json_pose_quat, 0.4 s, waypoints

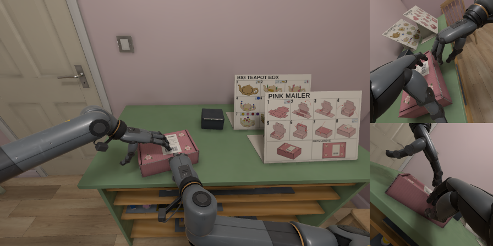R 504 24 865, 60 16 -78, 76 20 62, 15, tips 17 32 123, 25 62 125, 6 65 125, -14 62 121. L 533 124 899, -2 -9 -100, -39 92 -8, 96, tips 16 37 106, 32 -130 106, 6 -127 110, -21 -131 104. Base. Camera 138 -3 1319, 82 -2 -57, -3 -100 0
{"right": {"position": [0.504, 0.024, 0.865], "rotation": [0.200, 0.576, 0.748, 0.261], "gripper": 0.015, "thumb": [0.017, 0.032, 0.123], "index": [0.025, 0.062, 0.125], "middle": [0.006, 0.065, 0.125], "ring": [-0.014, 0.062, 0.121]}, "left": {"position": [0.533, 0.124, 0.899], "rotation": [0.018, 0.197, -0.979, 0.043], "gripper": 0.096, "thumb": [0.016, 0.037, 0.106], "index": [0.032, -0.130, 0.106], "middle": [0.006, -0.127, 0.110], "ring": [-0.021, -0.131, 0.104]}, "base": [0.000, 0.000, 0.000]}

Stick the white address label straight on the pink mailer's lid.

{"right": {"position": [0.498, 0.017, 0.924], "rotation": [0.128, 0.596, 0.775, 0.167], "gripper": 0.014, "thumb": [0.017, 0.031, 0.124], "middle": [0.006, 0.063, 0.125], "ring": [-0.014, 0.062, 0.122]}, "left": {"position": [0.524, 0.198, 0.943], "rotation": [0.020, 0.197, -0.979, 0.042], "thumb": [0.017, 0.037, 0.106], "middle": [0.006, -0.131, 0.108], "ring": [-0.020, -0.131, 0.104]}}
